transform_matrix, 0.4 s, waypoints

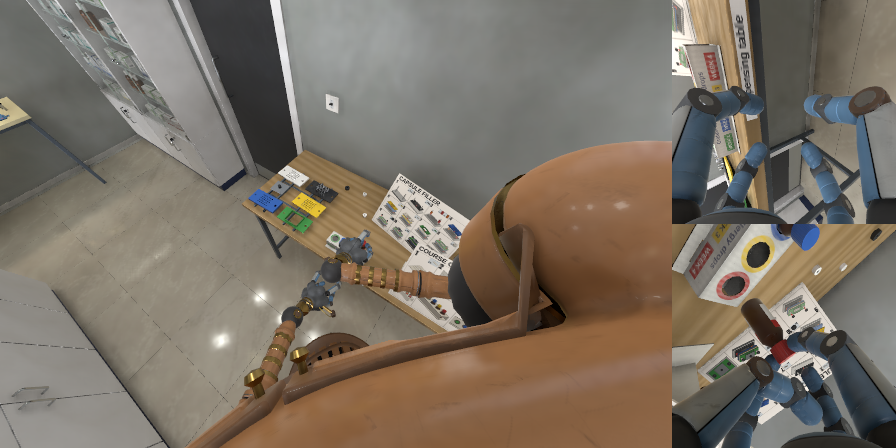R 474 -337 964, 41 -71 -57, 28 -50 82, 0, tips 0 34 121, 19 -1 180, 0 45 179, -19 0 180. L 429 -150 782, 40 -71 -57, -82 1 -58, 69, tips 0 44 179, 45 0 178, 0 -45 179, -44 0 179. Base. Head -25 57. Camera 95 -31 1853, 49 -23 -84, -42 -91 0
right matrix: 0.865 0.283 0.415 0.474 0.502 -0.499 -0.706 -0.337 0.007 0.819 -0.574 0.964; gripper: 0.000; thumb: 0.000 0.034 0.121; index: 0.019 -0.001 0.180; middle: 0.000 0.045 0.179; ring: -0.019 0.000 0.180
left matrix: -0.416 -0.815 0.403 0.429 -0.701 0.005 -0.713 -0.150 0.579 -0.579 -0.574 0.782; gripper: 0.069; thumb: 0.000 0.044 0.179; index: 0.045 0.000 0.178; middle: 0.000 -0.045 0.179; ring: -0.044 0.000 0.179
base: 0.000 0.000 0.000
head: -0.432 0.994

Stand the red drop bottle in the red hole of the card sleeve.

right matrix: 0.869 0.283 0.405 0.472 0.494 -0.499 -0.712 -0.338 0.000 0.819 -0.573 0.938; thumb: 0.000 0.034 0.122; index: 0.009 0.000 0.175; ring: -0.008 0.000 0.175
left matrix: -0.416 -0.815 0.403 0.429 -0.701 0.005 -0.713 -0.150 0.579 -0.579 -0.574 0.781; gripper: 0.070; thumb: 0.000 0.045 0.179; ring: -0.045 0.000 0.179
base: 0.000 0.001 0.000
